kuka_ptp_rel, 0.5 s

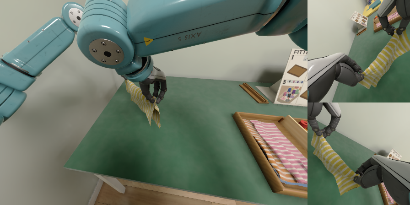R joints 145 0 -101 97 -81 102 -49, 487 3 977, 0 0 -100, 74 -67 0, 0, tips 17 46 122, 21 60 126, 4 58 126. L joints 108 30 -62 74 94 -82 -17, 637 120 981, 0 0 -100, -47 88 0, 0, tips 17 -46 121, 21 -59 126, 4 -59 125. Torso joints 141. Base. Head 0 42. Camera 231 0 1197, 74 0 -67, 0 -100 0

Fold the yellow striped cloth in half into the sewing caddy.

R: PTP_REL {A1 0.37, A2 0.03, A3 0.36, A4 -0.55, A5 0.28, A6 0.43, A7 -0.60}
R: GRIP(0.4)
L: PTP_REL {A1 0.91, A2 -0.50, A3 0.34, A4 -1.03, A5 0.26, A6 -0.90, A7 -0.15}
